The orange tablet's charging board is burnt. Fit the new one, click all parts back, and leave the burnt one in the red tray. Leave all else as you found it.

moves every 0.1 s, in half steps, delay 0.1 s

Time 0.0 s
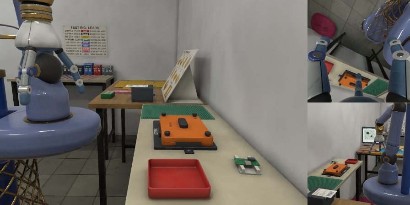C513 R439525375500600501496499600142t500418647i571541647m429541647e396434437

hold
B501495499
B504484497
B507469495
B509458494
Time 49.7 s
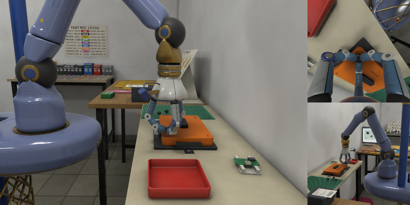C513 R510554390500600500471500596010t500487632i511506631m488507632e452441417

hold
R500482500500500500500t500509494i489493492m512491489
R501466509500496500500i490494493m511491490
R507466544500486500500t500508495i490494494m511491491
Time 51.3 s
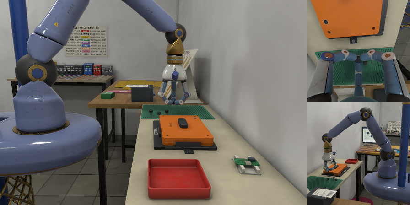C513 R519553456499600499414500552011t500486632i511506632m488506632e455446437

R503544516
R501524498503500499500
R499508497
R498500499
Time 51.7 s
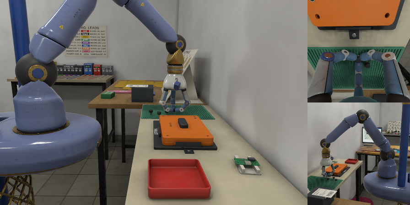C513 R520559459500600500413500550011t500486632i511506632m488506632e458448438

hold
hold
R498508499
R498516499498500499500
R498518499
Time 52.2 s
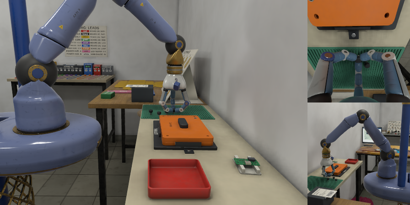C513 R519560459500600500413500550011t500486632i511506632m488506632e458448438

R498514499
R498508499
R500504500
hold
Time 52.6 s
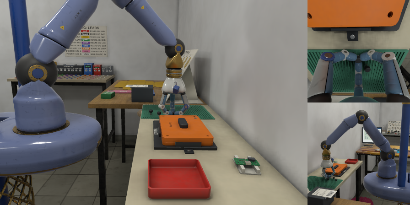C513 R519562459500600499413501550011t500486632i511505632m488506632e459449439

hold
hold
Rt500504498i496497497m505497497
Rt500501500i499500500m501500500
Rt500499500i501500500m499500500
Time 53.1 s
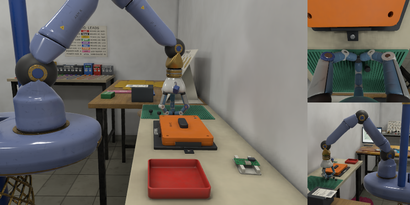C513 R519562459500600499413501550011t500486632i511505632m488506632e459449439

Rt500498500i501501500m499500500
Rt500498500i502501500m498501500
Rt500497500i502501500m498501500
Ri502501500m498501500
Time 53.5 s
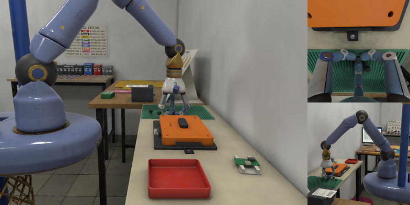C513 R519562459500600499413501550015t500484632i513506632m486507632e459449439

Ri502501500
Ri502502500m499501500
hold
R500498500
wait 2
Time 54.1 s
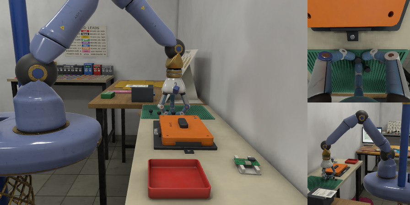C513 R519562459500600499413501550020t500482632i516509632m484509632e459449439

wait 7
R498486499
R499468497500504500500
R502450486500522500500
R504444474500542500500t500497501i503502501m497502501
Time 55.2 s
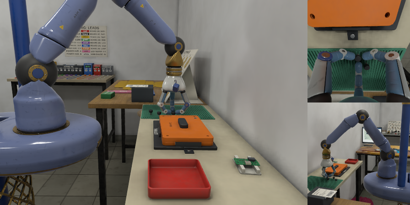C513 R519559458500600499414501551020t500482632i516509632m484509632e457448438

R506462462500560500500t500491501i508505501m492505501
R506484456500574500500t500487501i511507500m489507500
R507498452502580501500t500490500e497498503
R507498452500580500500
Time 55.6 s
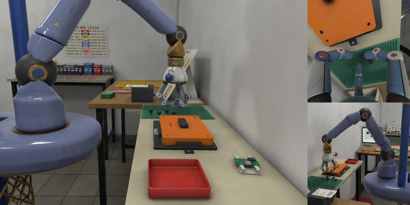C513 R520551451500600499441501581035t500474633i522513633m478513633e453445436

R507500452500580500500
R507500452500580500500
R507500452500580500500
R507500452500580500500
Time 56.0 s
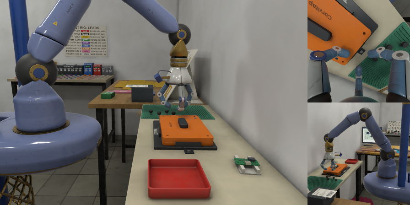C513 R522551440500600500502500600047t500468633i527516632m473516632e454445436

R507500452500580500500
R505500451500580500500
R505500451500580500500e506508508
R507500452500580500500
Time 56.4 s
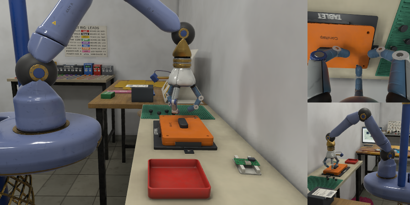C513 R523551430500600500557500582047t500468633i527516632m473516632e455446436

R507498452500580500500
R508498450500580500500
R507500452500580500500
R506502456500576500500
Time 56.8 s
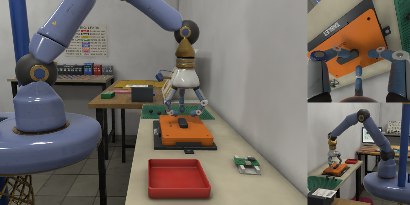C513 R525551420500600500593500537047t500468633i527516632m473516632e457448437

R505506466500558500500
R504508476500536500500
R501506490498516499500
R499502496
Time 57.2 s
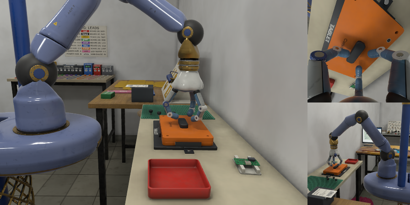C513 R526552414500600500600500500047t500468633i527516632m473516632e460449437

R500500500500500500500
R500500500
hold
hold
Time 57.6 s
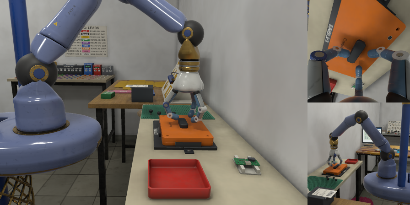C513 R526553414500600500600500500047t500468633i527516632m473516632e460449437

hold
R497512501500498500500e503504509
R496522505
R500524506500498500500
R504516501
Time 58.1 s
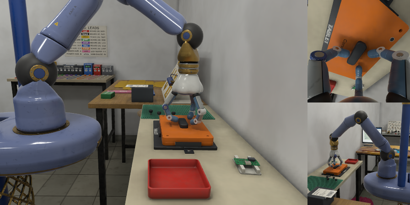C513 R525555414500600500600500501047t500468633i527516632m473516632e460450439

R504508499
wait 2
Rt500502500i498499500m502499500
Rt500504500i496498500m504498500
hold
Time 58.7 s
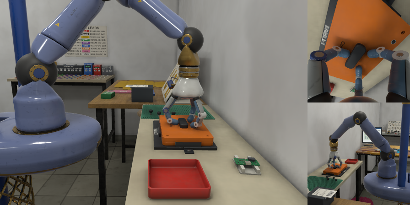C513 R526557414500600500600500501047t500469632i527516632m473516632e462451439

Rt500498501i496498501m504498501
Ri497498501m504498501
Ri496498500m504498500
Ri496497500m504497500
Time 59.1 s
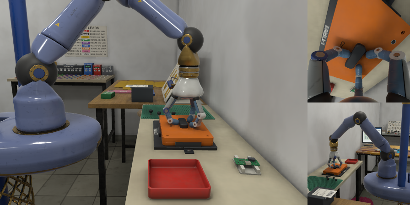C513 R526557414500600500600500501039t500469633i522513633m478513633e462451439

Rt500499500i496497500m504497500
R500502500i496498500m504497500
Ri496498500m504498500
Ri496498500m504498500
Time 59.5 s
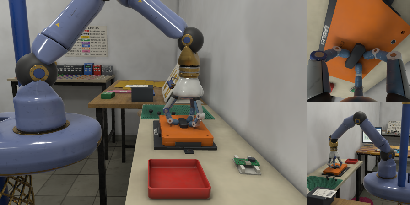C513 R526557414500600500600500501032t500469632i518510632m483510632e462451439

Ri496498500m504498500
Rt500499501i496498500m504498500
Ri496498500m504498500
Ri496498500m504498500
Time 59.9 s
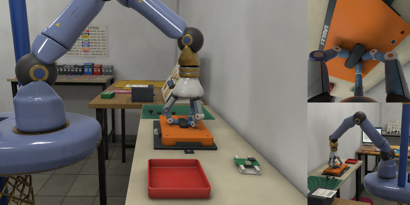C513 R526557414500600500600500501025t500469632i513508632m487508632e462451439

Ri496498500m504498500
Ri496497500m499500500
Rt500499501i496497500
Ri496497500
Ri496497500
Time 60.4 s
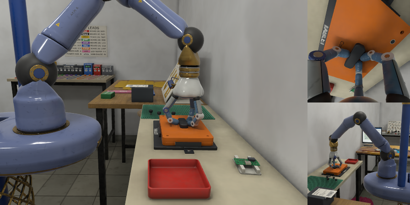C513 R526557415500600500600500501022t500468633i509506633m487507633e462451439

Rt500499501i495497499
Ri495496499
Ri499498499m501500500
Rt500507498i490493492m510495494
Rt500515494i482489483m518490485
Rt500520490i477485475m522487479
Rt500518491i480485477m518488481
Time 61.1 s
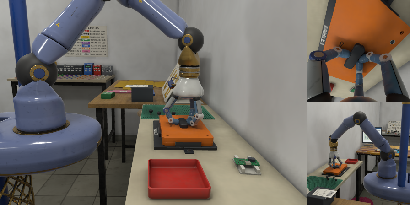C513 R526557415500600500600500501016t500471632i505506632m492506630e462451439

Rt500518490m519488481
hold
R499502497
hold
R499502497500498500500
R499502497500490500500
R498502499500482500500
R498500499500474500500
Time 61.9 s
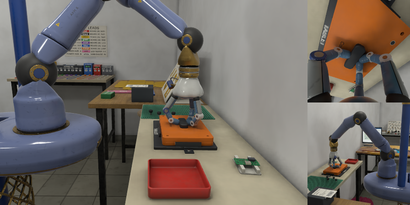C513 R526557415500600500600500506015t500471632i504507631m492507631e461451438

R499500497500468500500i482483478m519487480
R499500497500464500500
R499500497500466500500
R499498496500474500500i486482479
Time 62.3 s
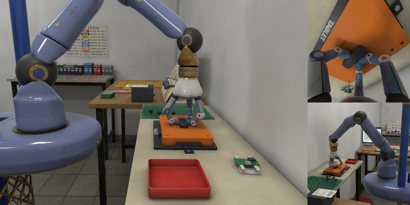C513 R526557416500600500597500524016t500471632i501507631m490506631e461450437

R500494494500482500500
R500492494i485484477
R499488491t500518489
R499488491
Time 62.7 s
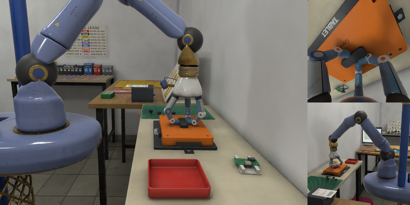C513 R526557416499600500594501534016t500470633i499507632m489506631e461449436

R501488492
hold
hold
R500498494
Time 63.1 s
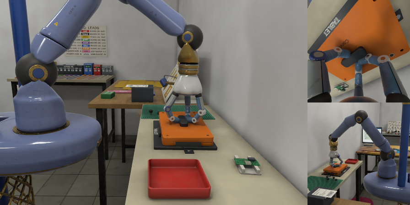C513 R525555416499600500594500534016t500470633i500506632m489505631e460449436

hold
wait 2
R502498492499510497500t500516491i488486482m519490484
R503496490499528497500t500513493i490488485m516491487
R501490490498544499500t500512494i491489487m514492489
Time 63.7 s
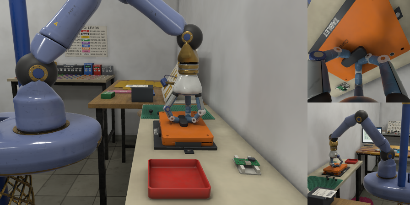C513 R526555415500600500597500525016t500470633i501506632m490505631e460449436

R503484497500550500500t500510495i492489489m512493490
R510482533500534500500t500509495i492490490m510494491e495506528
R519484571t500509496i492491491m509494492
R526490599498500499500t500508496
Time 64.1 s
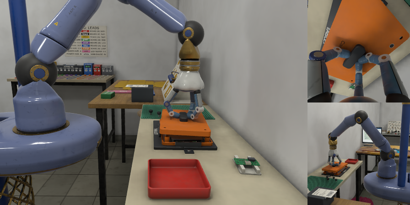C513 R527552419500600500600500502015t500470632i502506631m491505631e460449439

R530496609500498500500i493492492m508495493
R530500613500496500500
R530500613t500508497
R529500611m508495494e510534547
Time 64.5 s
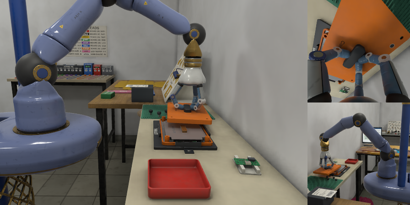C513 R534551444500600499600500503015t500470632i503506631m491505631e461455450

R528500612503496499500e512538548
R528500612i494492493
R529500611501496498500
R531504611t500507497
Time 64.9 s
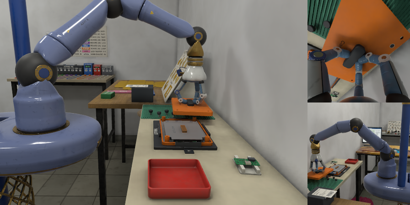C513 R541551467500600499600500506015t500470632i503505631m492505631e464464459

R528512602
R520530568
R509544530
R504538508503498499500
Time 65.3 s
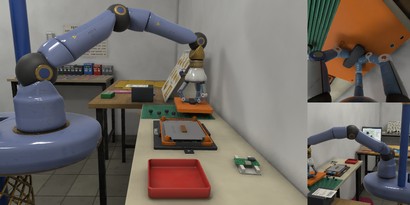C513 R545557483500600499600500506015t500470632i503505631m492505631e468474465

R500524500
hold
R501502498m507496494
hold
hold
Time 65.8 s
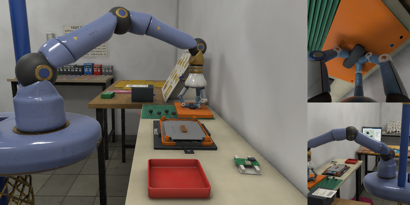C513 R545560483501600499600499507015t500469632i503505631m492505631e469474465

hold
R501500498
Rt500506499i495494495m506497496
Rt500502499i498498498m502499498
Rt500499501i501500500m499500500
Rt500499502i501501500m499501500
Rt500499502i501501499m498501500
R500500500t500498503i501501499
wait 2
